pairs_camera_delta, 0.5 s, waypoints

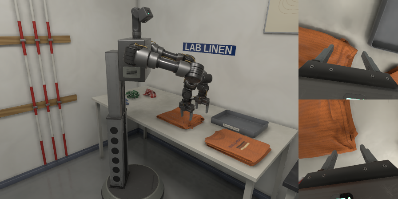R 285 134 1579, 7 87 49, 68 32 -66, 71. L 440 85 1726, 9 86 51, 68 32 -66, 87. Base. Camera 736, 1 -95 -32

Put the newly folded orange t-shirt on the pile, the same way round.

R: position x=+0 y=+12 z=+6 rotation rx=+0.0 ry=+0.1 rz=+0.0 | L: position x=-3 y=+15 z=-1 rotation rx=-0.1 ry=+0.2 rz=+0.0 grip=+3 | base forward=+0 left=+0 turn_left=+0.0
